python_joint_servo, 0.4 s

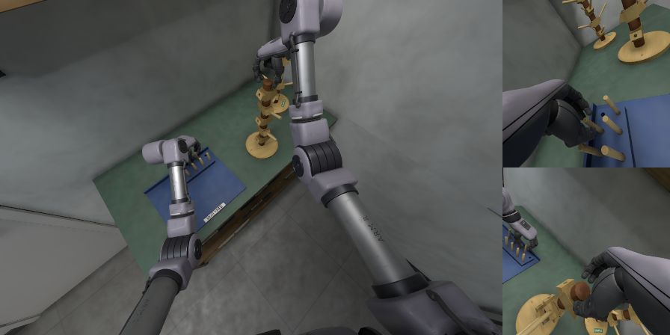R joints 71 -3 63 22 -103 -28, 704 -171 381, 0 0 -100, 75 66 0, 43, tips 15 18 124, 23 76 125, 5 76 125, -11 40 66, -27 38 59. L joints 34 -7 76 12 -74 -27, 662 155 92, 6 -3 -100, -87 49 -7, 20, tips 15 -30 124, 22 -65 125, 5 -65 125, -11 -40 66, -27 -38 59. Torso joints 510. Base. Camera 221 -13 752, 43 -9 -90, -21 -98 0
right.servo_j([1.239, -0.057, 1.105, 0.378, -1.800, -0.486])
right.gripper.move(0.043)
right.move_thumb(0.015, 0.018, 0.124)
right.move_index(0.023, 0.076, 0.125)
right.move_middle(0.005, 0.076, 0.125)
right.move_ring(-0.011, 0.040, 0.066)
right.move_little(-0.027, 0.038, 0.059)
left.servo_j([0.602, -0.126, 1.323, 0.210, -1.285, -0.471])
left.gripper.move(0.020)
left.move_thumb(0.015, -0.030, 0.124)
left.move_index(0.022, -0.065, 0.125)
left.move_middle(0.005, -0.065, 0.125)
left.move_ring(-0.011, -0.040, 0.066)
left.move_little(-0.027, -0.038, 0.059)
torso.move(0.510)
base.move(0.000, 0.000, 0.000)

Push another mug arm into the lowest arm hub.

right.servo_j([1.154, -0.234, 1.183, -0.286, -1.713, 0.183])
right.move_thumb(0.015, 0.017, 0.124)
right.move_ring(-0.012, 0.041, 0.065)
left.servo_j([0.594, -0.125, 1.297, 0.212, -1.249, -0.480])
left.gripper.move(0.009)
left.move_thumb(0.015, -0.036, 0.124)
left.move_index(0.022, -0.060, 0.125)
left.move_middle(0.005, -0.058, 0.125)
left.move_ring(-0.012, -0.040, 0.065)
